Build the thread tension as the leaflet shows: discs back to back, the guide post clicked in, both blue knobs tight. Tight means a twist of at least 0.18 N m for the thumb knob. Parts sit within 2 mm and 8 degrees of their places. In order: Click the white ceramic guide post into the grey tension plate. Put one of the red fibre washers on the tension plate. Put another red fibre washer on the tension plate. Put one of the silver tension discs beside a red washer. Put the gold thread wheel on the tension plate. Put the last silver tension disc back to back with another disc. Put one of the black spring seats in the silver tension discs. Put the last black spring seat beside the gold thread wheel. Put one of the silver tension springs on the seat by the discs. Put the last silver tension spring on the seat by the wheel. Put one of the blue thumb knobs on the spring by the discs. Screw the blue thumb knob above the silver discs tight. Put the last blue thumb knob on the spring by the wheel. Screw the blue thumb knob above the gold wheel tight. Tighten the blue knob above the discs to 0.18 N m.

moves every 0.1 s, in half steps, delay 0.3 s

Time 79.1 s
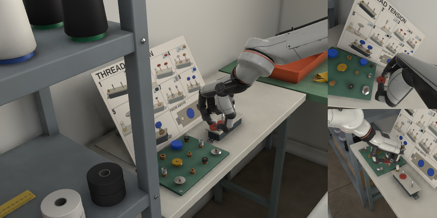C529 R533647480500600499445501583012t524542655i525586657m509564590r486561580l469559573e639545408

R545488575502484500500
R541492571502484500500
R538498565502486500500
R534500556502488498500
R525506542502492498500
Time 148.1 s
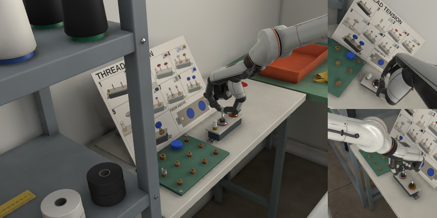C529 R541646501497600502425496566000t524551654i526580656m510564589r486561580l469559572e633545408

hold
hold
R500506500
R500512500
R502516498
R502516498
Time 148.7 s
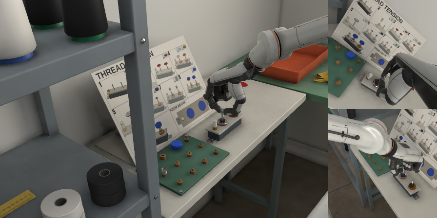C529 R541647501497600502425496566000t524551654i526580656m510564589r486561580l469559572e632544408

R504512500
R506506500
R506502498
hold
hold
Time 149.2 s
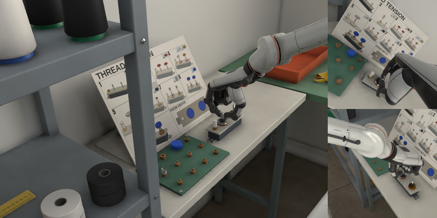C529 R542651501497600502425496566000t524551654i526580656m510564589r486561580l469559572e631544409

R498500502t502505498
R496502502t502504499i501495498
R498502502t501503499i501496498
R500504500t500502499m500500501
Rt500502499i500497498m500500502r500500501l501499501
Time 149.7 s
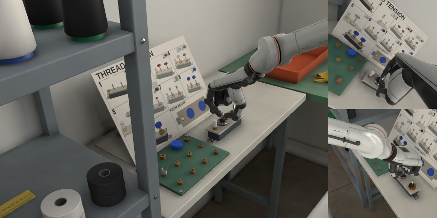C529 R542652501497600502425496566000t525551654i526580656m510564589r486561580l469559572e631544410

Ri500497499m500500503r500499502
Rt500502500i500498499m500499503r500499502l501499502
Rm500499503r500499502l501499502
Rm500499503r500499502l501499502
R500500500r500499502l501499502
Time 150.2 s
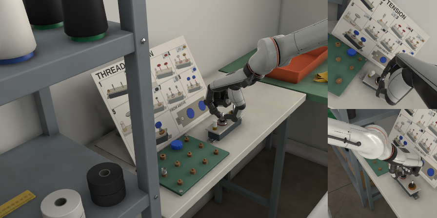C529 R541652501497600502425496566001t525550654i526580656m510564591r486560581l469559573e631544410

R500502500m500500502
Rr499500502l500500501
Rl500500501
R502500500m499500501
hold
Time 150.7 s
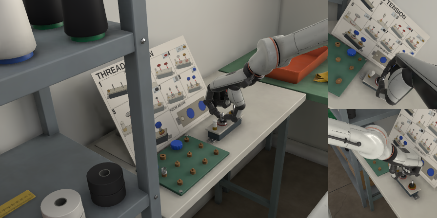C529 R541653501497600502425496566001t525549655i526581656m510562595r486559584l470557576e631544410

Rt500501499i500499499m500500501
Rt500501500i500499500m501500500
Rt500499500i500501500
Rt500498500i500501500
Rt500497500i500502500
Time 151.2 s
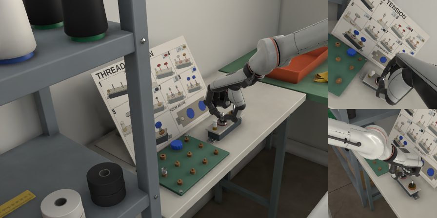C529 R541653501497600502425496566001t525549655i526581656m509562596r485559585l469557577e631544410

Rt500497500i500502500
Rt500495500i499506500m500500501r500500501l500500501
Rt500497500i499506500m499500505r500500503l501499503
Rm499500507l501499505
Rm499500507r500500503l501498504
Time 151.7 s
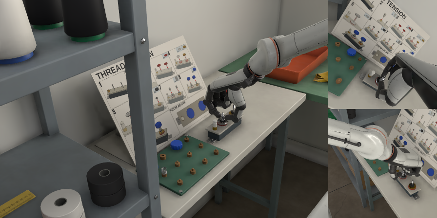C529 R541653501497600502425496566005t525546655i526584656m510562596r485559585l469557577e631544410

Rm500500503r500500503l500500502
Rm500500503r500500503l500500502
Rl501500502
R500494500r500499502
R502490500
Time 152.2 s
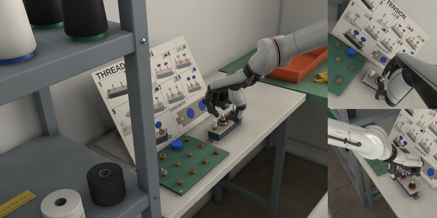C529 R541653501497600502425496566011t525543655i525590657m509562603r486559590l469556582e631544410

R502486500r500499501
R500482498r500499502
R493478491500496500500
R485478481500490500500
R470482466500482498500
